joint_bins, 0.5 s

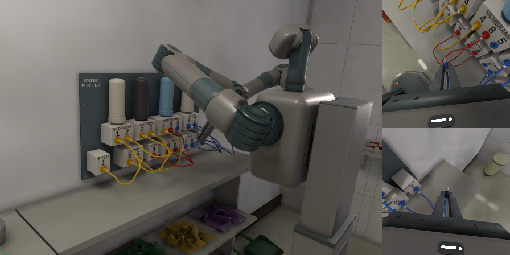R joints 116 50 -119 140 -111 99 -34, 509 -351 196, 38 -45 -81, -84 -54 -10, 14. L joints 114 -4 -102 116 -87 94 -3, 467 -52 213, 38 28 -88, 83 -51 20, 14. Torso joints 726. Camera -341 969 590, 63 -74 -25, -75 -66 6

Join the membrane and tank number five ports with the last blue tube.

132 119 143 130 117 101 83 1 130 157 133 145 90 105 63 0 128
